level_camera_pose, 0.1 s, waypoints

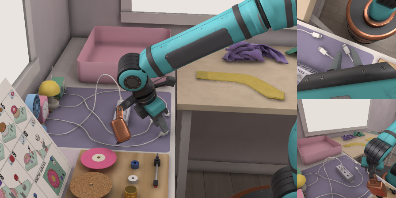R 56 690 1129, 39 89 23, 52 0 -86, 30. Base. Camera 727, 1 47 88, 100 -2 0
R514673532539589523552500414030 B500500500

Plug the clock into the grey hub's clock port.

R515678533539589523551500414030
